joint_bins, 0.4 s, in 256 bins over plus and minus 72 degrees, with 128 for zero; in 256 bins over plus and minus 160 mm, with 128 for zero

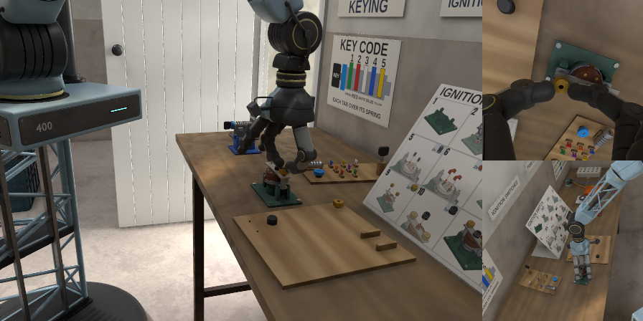R joints 10 35 38 117 -34 39 -100, 592 202 80, -1 0 -100, -88 48 0, 14, tips 0 -21 158, 30 122 159, 0 16 160, -30 122 159. Torso joints 469. Camera 887 -555 376, -44 83 -33, 88 48 3

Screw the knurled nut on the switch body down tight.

112 123 108 128 145 123 191 0 128 130 127 128 121 133 128 124 127 128 121 133 128
